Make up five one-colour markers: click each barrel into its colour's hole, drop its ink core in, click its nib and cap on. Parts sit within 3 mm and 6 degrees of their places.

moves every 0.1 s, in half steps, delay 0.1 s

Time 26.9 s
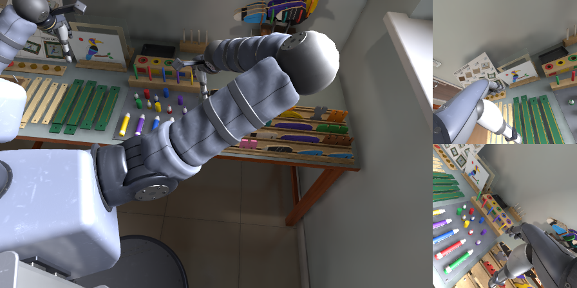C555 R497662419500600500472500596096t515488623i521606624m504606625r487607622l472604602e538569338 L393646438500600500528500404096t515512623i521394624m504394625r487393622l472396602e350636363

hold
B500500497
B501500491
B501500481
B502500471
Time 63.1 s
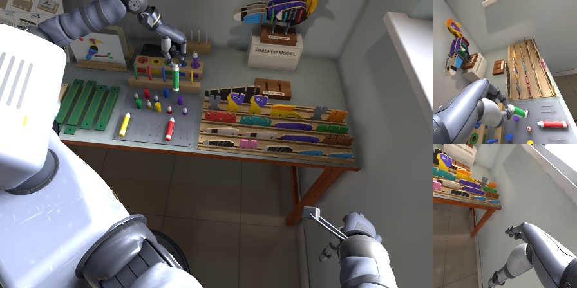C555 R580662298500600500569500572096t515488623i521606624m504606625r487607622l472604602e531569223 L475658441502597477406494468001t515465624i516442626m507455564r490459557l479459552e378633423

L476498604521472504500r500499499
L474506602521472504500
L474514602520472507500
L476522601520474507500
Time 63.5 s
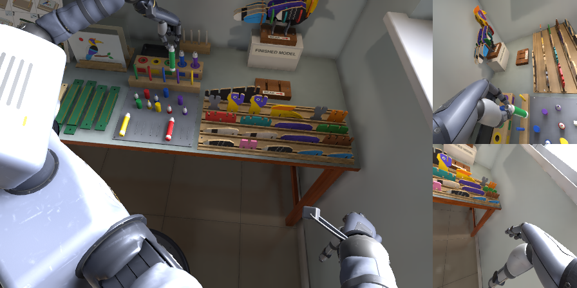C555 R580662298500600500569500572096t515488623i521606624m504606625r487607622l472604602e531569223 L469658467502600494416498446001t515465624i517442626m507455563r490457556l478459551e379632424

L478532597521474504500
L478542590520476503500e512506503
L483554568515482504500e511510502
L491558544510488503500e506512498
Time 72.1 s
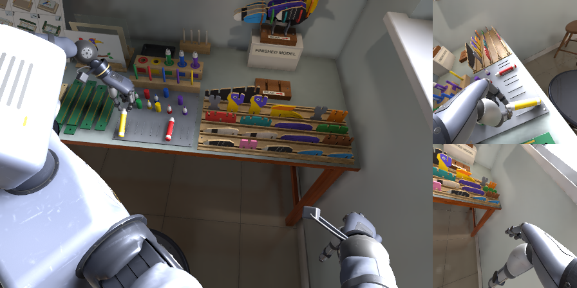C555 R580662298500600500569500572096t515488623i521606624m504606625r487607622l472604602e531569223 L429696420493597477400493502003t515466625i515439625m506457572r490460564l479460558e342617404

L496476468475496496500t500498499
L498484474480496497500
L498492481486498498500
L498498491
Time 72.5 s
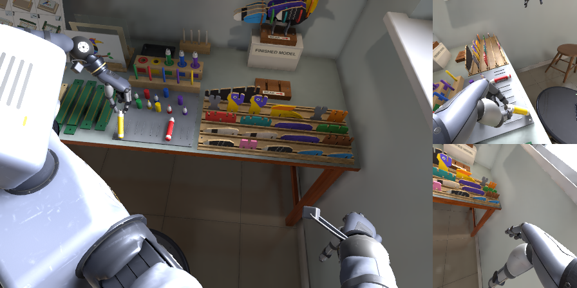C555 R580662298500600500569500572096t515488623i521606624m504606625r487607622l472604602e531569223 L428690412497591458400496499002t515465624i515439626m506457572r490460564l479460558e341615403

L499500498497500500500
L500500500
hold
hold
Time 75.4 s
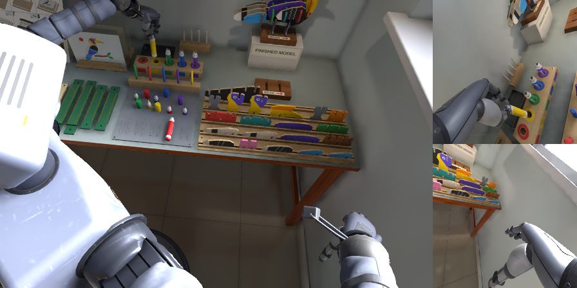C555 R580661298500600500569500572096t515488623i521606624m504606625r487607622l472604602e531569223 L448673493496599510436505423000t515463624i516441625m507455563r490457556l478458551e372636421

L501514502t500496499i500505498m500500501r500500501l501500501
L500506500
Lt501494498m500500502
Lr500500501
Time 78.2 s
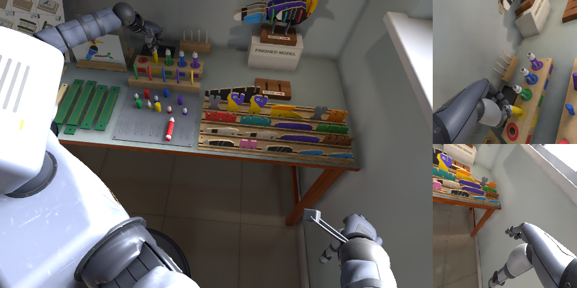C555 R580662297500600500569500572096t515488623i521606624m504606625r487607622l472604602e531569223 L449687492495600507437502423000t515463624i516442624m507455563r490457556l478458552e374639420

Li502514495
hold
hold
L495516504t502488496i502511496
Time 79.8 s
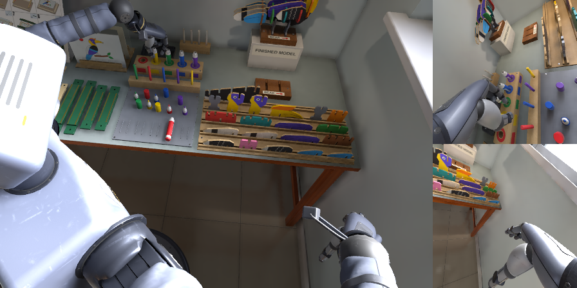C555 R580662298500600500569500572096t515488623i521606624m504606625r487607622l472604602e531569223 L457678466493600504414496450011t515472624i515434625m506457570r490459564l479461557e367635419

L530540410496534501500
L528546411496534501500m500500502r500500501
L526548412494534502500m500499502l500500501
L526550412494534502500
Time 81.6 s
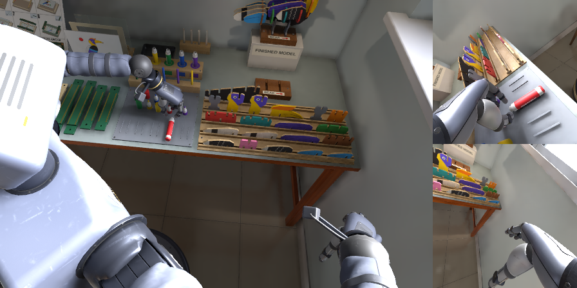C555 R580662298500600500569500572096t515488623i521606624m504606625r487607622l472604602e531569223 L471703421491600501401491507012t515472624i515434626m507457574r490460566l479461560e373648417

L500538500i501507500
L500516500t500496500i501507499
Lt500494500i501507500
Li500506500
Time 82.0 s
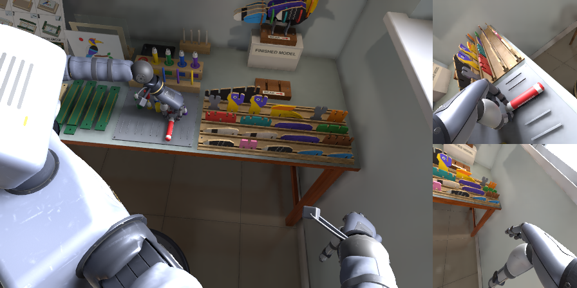C555 R580662298500600500569500572096t515488623i521606624m504606625r487607622l472604602e531569223 L471710421492600501401492508005t515469625i516441626m506457574r490460566l479461560e373650416

Lt500499499i500501499
Lt500499499m500500499r500500499l500500499
hold
L497500502498498501500
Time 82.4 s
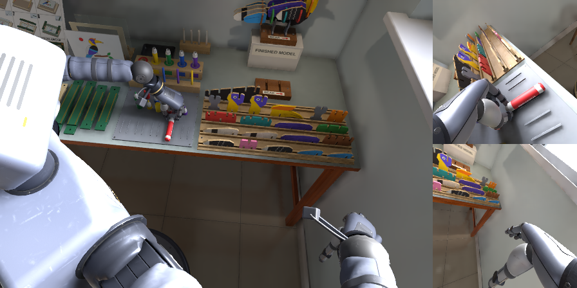C555 R580662298500600500569500572096t515488623i521606624m504606625r487607622l472604602e531569223 L471710421492600501401492508004t515468624i516442625m506457574r490460566l479461559e373650416

L497484500490496503500m500500499r500500499
L497464500481494502500
L498450494477494500500
L499448488474494499500l500499499e496478508
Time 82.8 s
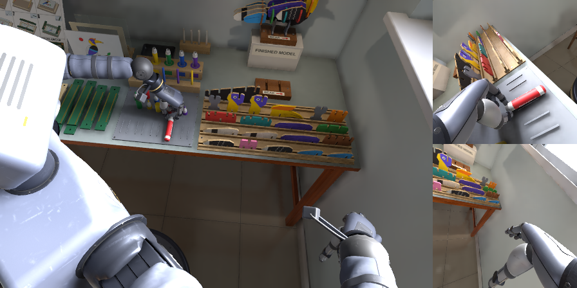C555 R580662298500600500569500572096t515488623i521606624m504606625r487607622l472604602e531569223 L471706421491599493401492506004t515468624i516442625m507456573r490460565l479461559e373649417

L497450480472494499500
L496454475472492499500
L496462468473492498500
L496468465474494495500
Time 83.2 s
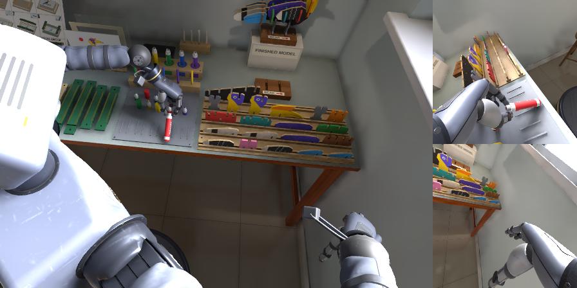C555 R580662298500600500569500572096t515488623i521606624m504606625r487607622l472604602e531569223 L470694416493596471400494502004t515468624i516442625m507456573r490460565l478460558e371645417

L497476467476496495500
L498486474483498498500
L498492484490500500500
L498496491494500499500
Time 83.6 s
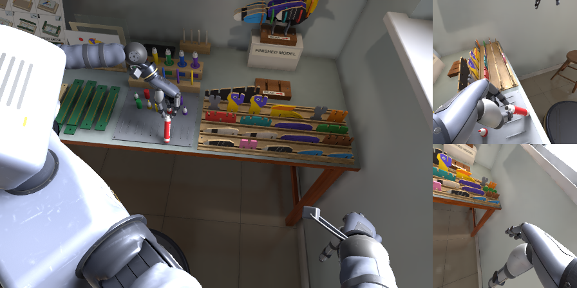C555 R580661298500600500569500572096t515488623i521606624m504606625r487607622l472604602e531569223 L470690409497591458400496500004t515468624i516442625m507456573r490460565l478460558e369645417

hold
hold
hold
Lt500495499i500505499m500500499
L498496501t501490497i501509497m500500497r500500498l501500498
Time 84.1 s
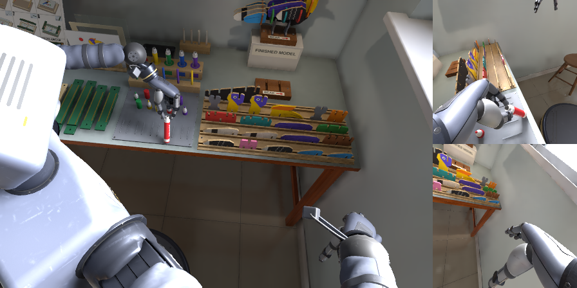C555 R580662298500600500569500572096t515488623i521606624m504606625r487607622l472604602e531569223 L470689408497590456400497500004t515468624i516442625m507456573r490460565l478460558e369645417

L498466507501498502500t501486496i502513496r500500497
L494432515503494500500m500500497l501499498
L483416538507488502500i502513496m500500497r500500497l500500498
L473420561511480504500t502487496i502513495m500500497r500500497l500500498
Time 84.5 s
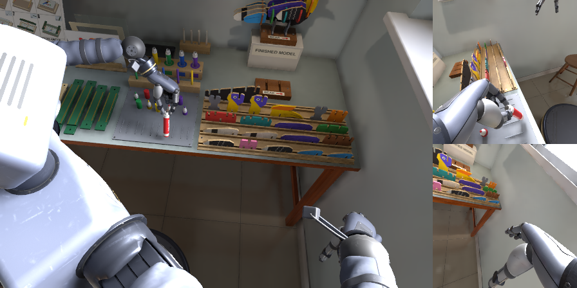C555 R580662298500600500569500572096t515488623i521606624m504606625r487607622l472604602e531569223 L469682410498590457400496498002t515466624i516443625m507456570r490460562l479460556e368642417

L466428578512474506500m500500497l500500498
L464438588514472505500m500500497r500499497l500499498
L461448595516472505500
L460456596518470507500m500500497r500499498l500499498
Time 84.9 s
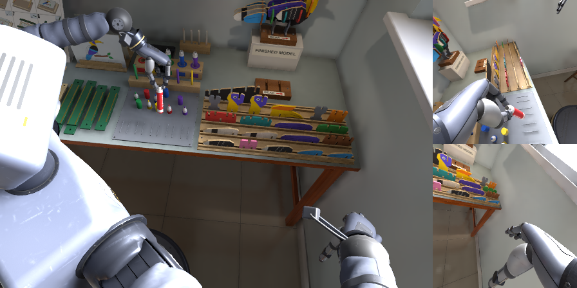C555 R580662298500600500569500572096t515488623i521606624m504606625r487607622l472604602e531569223 L463667425501594465402494480002t515467624i516444625m507456566r490460559l479460553e363633417

L460464596516468508500
L459468599518468507500m500499498r499499499
L459474601518468507500
L459480601518468507500
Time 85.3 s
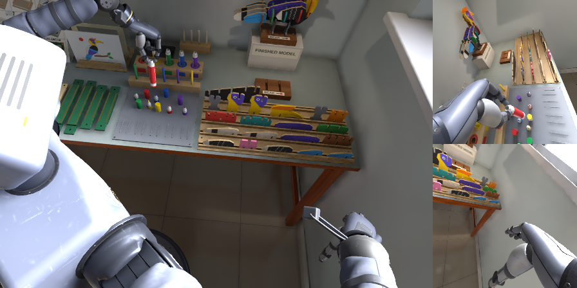C555 R580662298500600500569500572096t515488623i521606624m504606625r487607622l472604602e531569223 L453658449503598479411493455002t515467624i516444625m507455563r490458557l478459551e359628416

L459486601518468507500r500499499e502486503
L459494601519466508500
L459504601520466507500
L460518600519468506500
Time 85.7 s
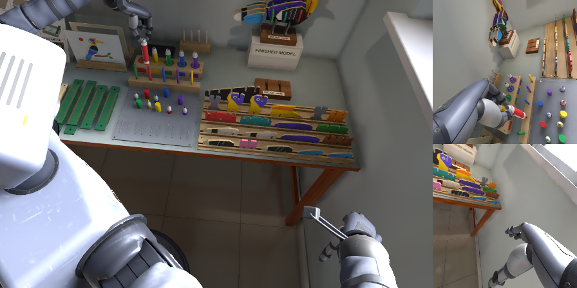C555 R580661298500600500569500572096t515488623i521606624m504606625r487607622l472604602e531569223 L444656472502600492425496434002t515467624i516444625m507455563r490457556l478459551e360626417

L462536596518470507500
L467556585515472506500
L478568557511480504500
L489570531507490502500
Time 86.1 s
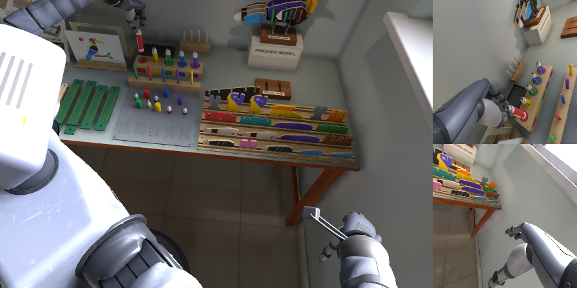C555 R580662298500600500569500572096t515488623i521606624m504606625r487607622l472604602e531569223 L436664492498600503441501419002t515467624i516444625m507455563r490457556l478459551e363630418

L494556515
L496536508503500500500
L500522503
L501514502
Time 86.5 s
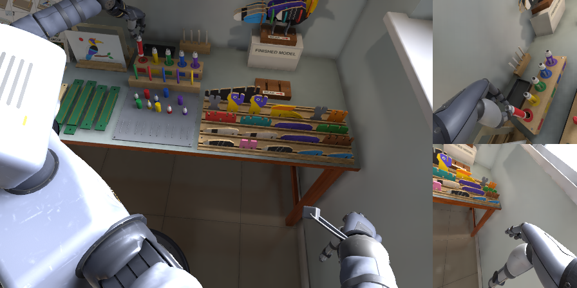C555 R580662298500600500569500572096t515488623i521606624m504606625r487607622l472604602e531569223 L434675495497600506443503418002t515467624i516444625m507455563r490457556l478459551e363632418

L503506500
L502502499
hold
hold
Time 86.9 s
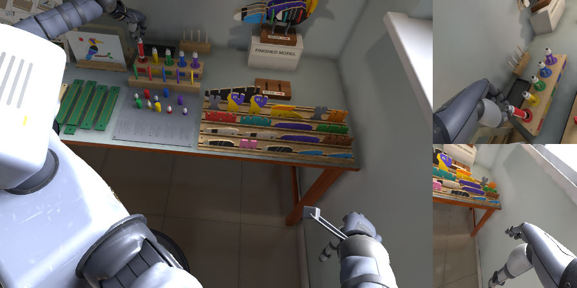C555 R580662298500600500569500572096t515488623i521606624m504606625r487607622l472604602e531569223 L435676495497600506443503418002t515467624i516444625m507455563r490457556l478459551e364632418

hold
L497502502495498494500
L495506504492498489500
L495508504
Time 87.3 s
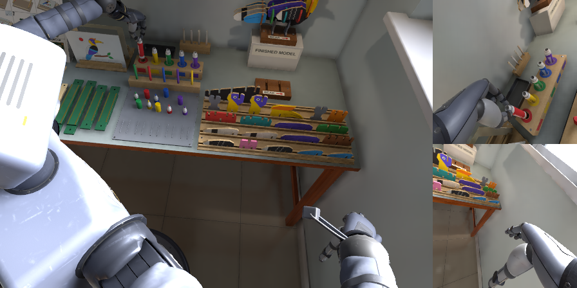C555 R580662298500600500569500572096t515488623i521606624m504606625r487607622l472604602e531569223 L435676495499600505443503418002t515467624i516444625m507455563r490457556l478459551e363632418

L498510501498500497500
L500518500
L500522500
L500516500
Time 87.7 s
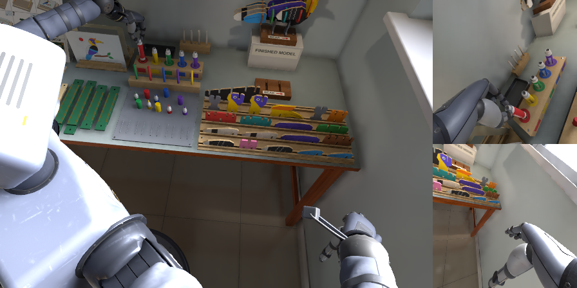C555 R580662298500600500569500572096t515488623i521606624m504606625r487607622l472604602e531569223 L434679495503600501444503417002t515467624i516444625m507455563r490457556l478459551e363633417

hold
hold
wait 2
L499510498t502484495i502513495
L499520498t502483494i502514494
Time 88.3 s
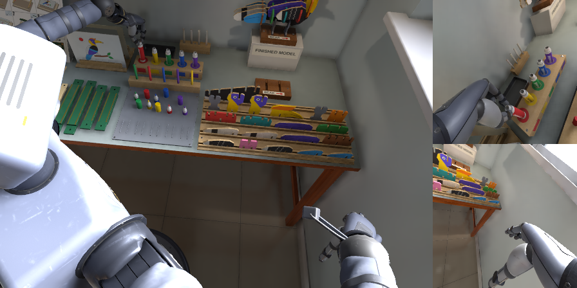C555 R580662298500600500569500572096t515488623i521606624m504606625r487607622l472604602e531569223 L434681495503600502444503417002t515467624i516444625m507455563r490457556l478459551e363634417

L500526500
L500530500
L499532498
L496538495
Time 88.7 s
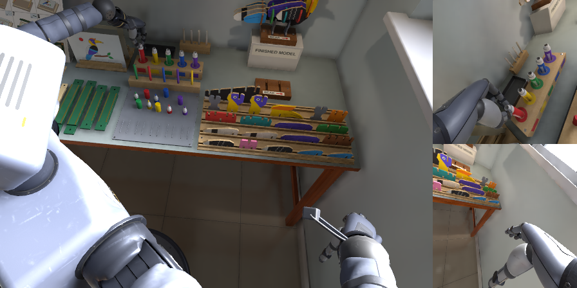C555 R580661298500600500569500572096t515488623i521606624m504606625r487607622l472604602e531569223 L434684495503600502444504417001t515466624i516443625m507455563r490457556l478459551e363635417

L494544495
L496546498
L496536498
hold
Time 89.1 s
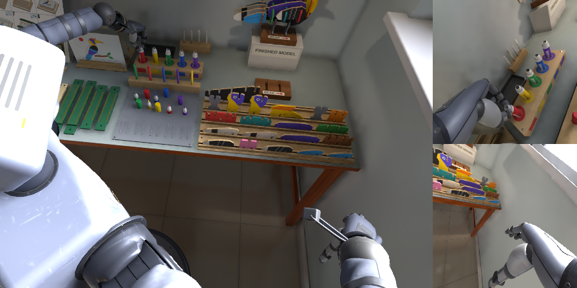C555 R580662298500600500569500572096t515488623i521606624m504606625r487607622l472604602e531569223 L434688495504600503444505417001t515465623i516443625m507455563r490457556l478459551e363636417

L496532498
hold
L496530498t501489497i502513496
L498514501t501496499i501504499
L500500503t500501500i500499500
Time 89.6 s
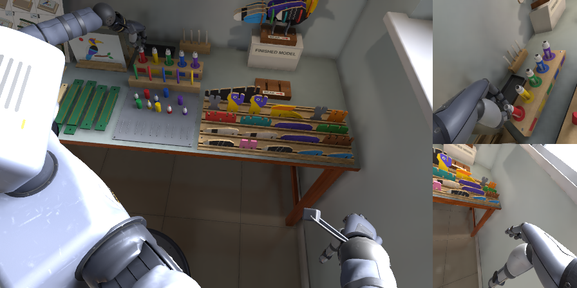C555 R580662298500600500569500572096t515488623i521606624m504606625r487607622l472604602e531569223 L434688495504600503444505417001t515465623i516442625m507455563r490457556l478459551e363636417

L501496504t500502500i500498500
L501490502t500503500i499497500
L505464496t500503500i499496500
L513440488500502500500t500499500i500499500e499478506
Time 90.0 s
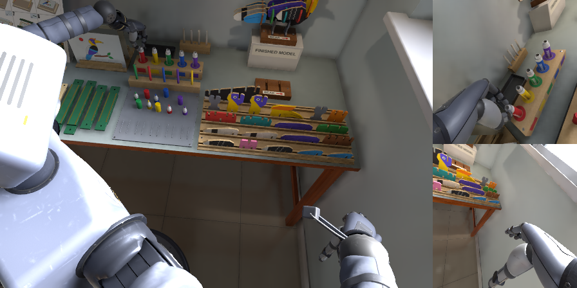C555 R580661298500600500569500572096t515488623i521606624m504606625r487607622l472604602e531569223 L434686495503600501444503417006t515469624i516439625m507455563r490457556l478459551e363635417

L535436471498508501500t500499500i500499500m500500502r500502502l500501502e502476506
L559448453500512503500t500499500m500501507r500501504l500501503e514492509
L578468441500514503500t500501500i500499500m500501505e523502510
L585486436498516501500m500503505r500501506l501501505
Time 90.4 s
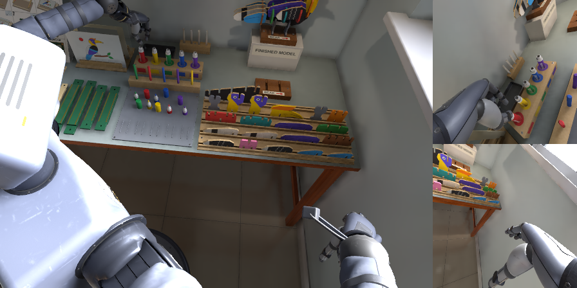C555 R580661298500600500569500572096t515488623i521606624m504606625r487607622l472604602e531569223 L441675489502600501440502420006t515468624i516438625m507456565r490459558l478460553e364632418

L583500434498516501500m500502504
L583510434498516501500r500501505l501501504
L582520436498516501500r500500502l500500502
L579526438498514501500m499499502r500500502l500500502
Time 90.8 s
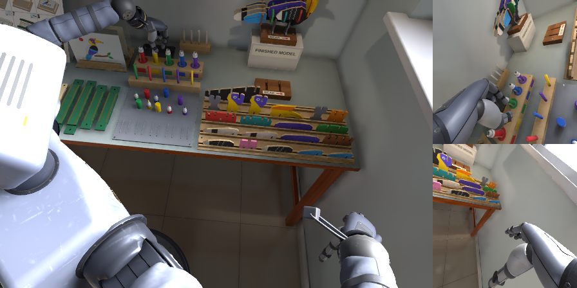C555 R580661298500600500569500572096t515488623i521606624m504606625r487607622l472604602e531569223 L459674476501600501431501427006t515469624i516437625m507458571r490460564l479461558e371635421

L561532451500512500500
L542534466500508500500
L523526480500504500500m500499501
L511512492500502500500m500499501
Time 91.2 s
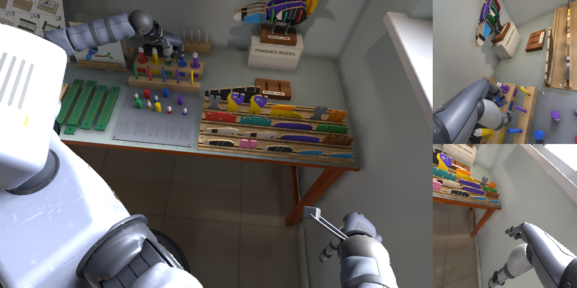C555 R581662298500600500569500572096t515488623i521606624m504606625r487607622l472604602e531569223 L472680465500600500425500434007t515469624i516437625m506458573r490460566l479461560e379640422

Lm500499501
hold
hold
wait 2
L500524500
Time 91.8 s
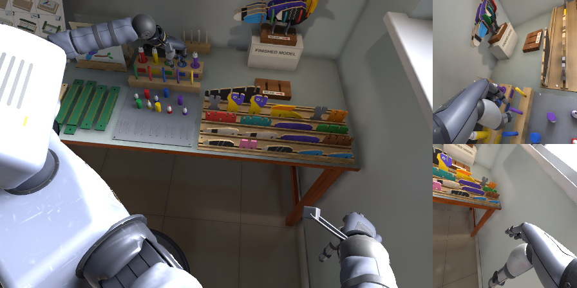C555 R580662298500600500569500572096t515488623i521606624m504606625r487607622l472604602e531569223 L474682464500600500425500434007t515469624i516437625m506457574r490460566l479461560e380641422

L500544500t500498500i500503500
L500538500500502500500t500497500i500504500
L500514500i500504500
Lt500497500i500504500
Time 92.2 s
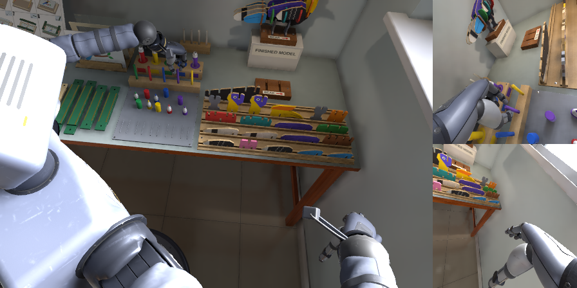C555 R580662298500600500569500572096t515488623i521606624m504606625r487607622l472604602e531569223 L474688464500600500424500435005t515468624i516439625m506457574r490460566l479461560e380643421

Li500504500
Lt500497500i500504500
L498494501i501505500
L498466501t500499500i500502499
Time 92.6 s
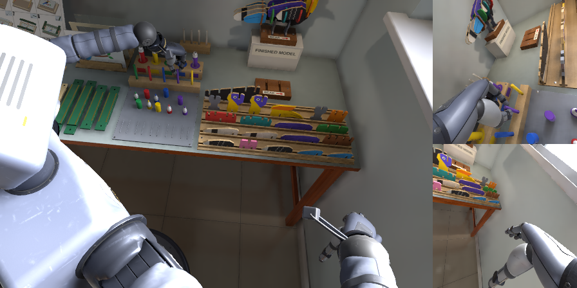C555 R580662298500600500569500572096t515488623i521606624m504606625r487607622l472604602e531569223 L474688464500600500424500435000t515465624i516443626m506457574r490460566l479461560e380643421

L502432503t501497499i501504498m500500498r500500498l500500498
L508408511500498500500m500500497r500500497
L516402525t501495499i501505499m500500497l501500497e530464517
L528410547500496500500t500495499m500500497r500500497
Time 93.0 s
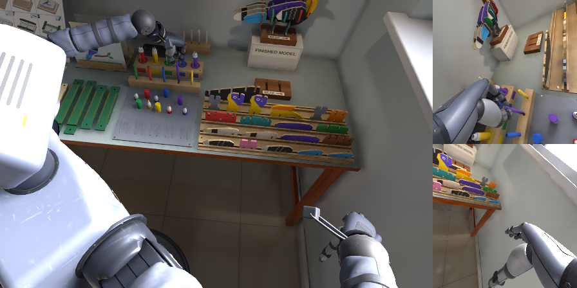C555 R580661298500600500569500572096t515488623i521606624m504606625r487607622l472604602e531569223 L475673465500600500425500434000t515465624i516445625m506456572r490460564l478461558e383637423

L539426565500494500500m500500497l500499498
L548446579500492500500r500499498
L551464584500492500500
L543490570502492499500
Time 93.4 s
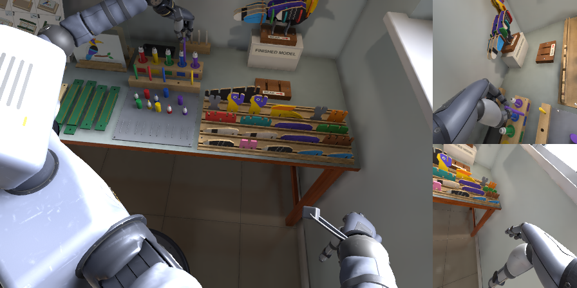C555 R580661298500600500569500572096t515488623i521606624m504606625r487607622l472604602e531569223 L483659480500600499428500431000t515465624i516445626m506456569r490459561l478460556e401631426

L530510553502494499500
L517514532
L508508517
L502504506
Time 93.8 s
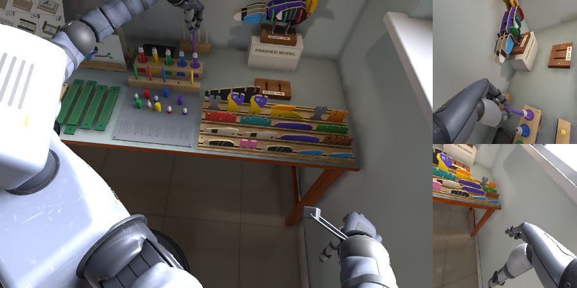C555 R580662298500600500569500572096t515488623i521606624m504606625r487607622l472604602e531569223 L490659490501600499430500429000t515465624i516445626m506456569r490459561l478460556e410630426

hold
hold
hold
hold
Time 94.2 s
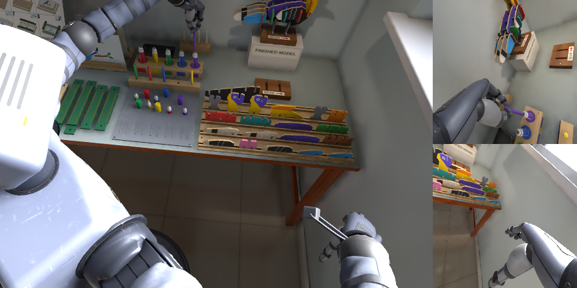C555 R580662298500600500569500572096t515488623i521606624m504606625r487607622l472604602e531569223 L490660490501600500430500429000t515465624i516445626m506456569r490459561l478460556e410630426

L501500502504498499500
L503502500506498498500
L501506502
L500510500
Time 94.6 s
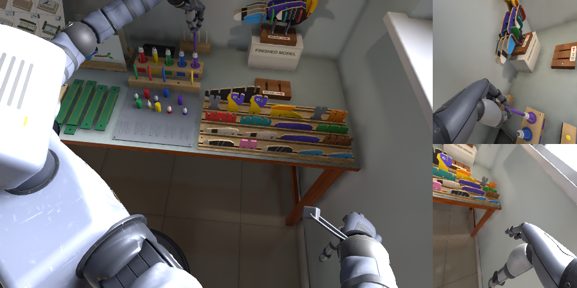C555 R580662298500600500569500572096t515488623i521606624m504606625r487607622l472604602e531569223 L490660491502600503431503428000t515465624i516445626m506456569r490459561l478460556e410631426

L500516500
L500526500
L500550500
L500576500
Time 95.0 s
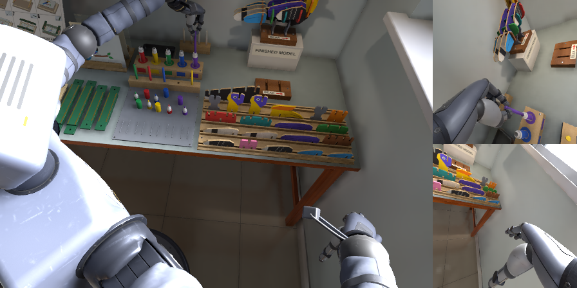C555 R580662298500600500569500572096t515488623i521606624m504606625r487607622l472604602e531569223 L490667491502600502431503428000t515465624i516445626m506456569r490459561l478460556e409634425

L501588502
L501584502t501497499i500503499e500528493
L500556500t500499500i500501500
L500524500t500501500i500499500
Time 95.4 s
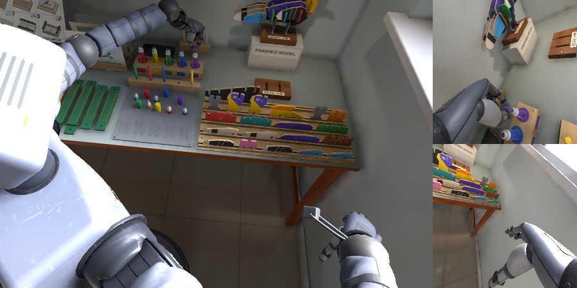C555 R580662298500600500569500572096t515488623i521606624m504606625r487607622l472604602e531569223 L490683491501600502431503428000t515465624i516444626m506456569r490459561l478460556e409640424

Lt500502500i500498500
Lt500503500i500497500
Lt500504500i500495500
Li499494500m500500502r500500502l500500502
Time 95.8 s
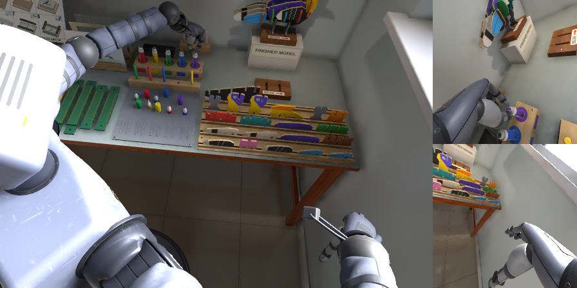C555 R580662298500600500569500572096t515488623i521606624m504606625r487607622l472604602e531569223 L490684491502600502431503428004t515468624i516441626m506456569r490459561l478460556e409640424

Lr500501503l500501503
Lm500500502l501501503
Lm500500502r500500502
L499494498m500500502r500500502
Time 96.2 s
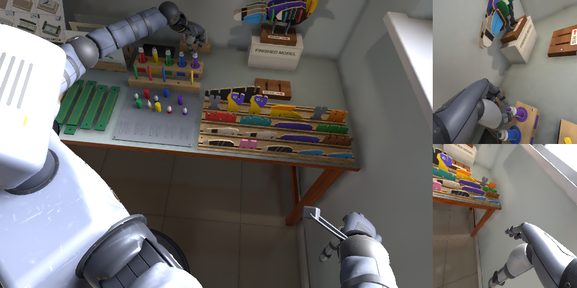C555 R580662298500600500569500572096t515488623i521606624m504606625r487607622l472604602e531569223 L490684491502600502431503428008t515470624i515437626m506456571r490460564l479461559e409640424

L495470496m500500502l500500501
L487444490m500500502
L464444469500504500500m500500502
L439464449498506501500
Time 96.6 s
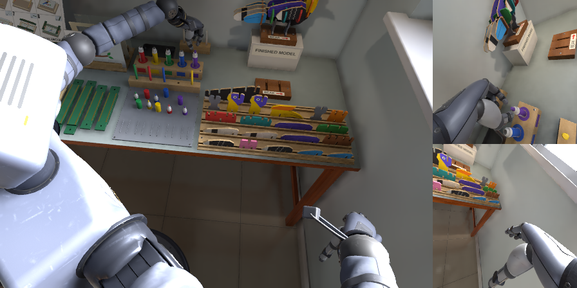C555 R581662298500600500569500572096t515488623i521606624m504606625r487607622l472604602e531569223 L487675488502600503430503429008t515470624i515437626m506456574r490460566l479461560e403638425

L425492437497506502500
L422512433496506501500
L422528433496506501500e394496482
L427534437498506501500
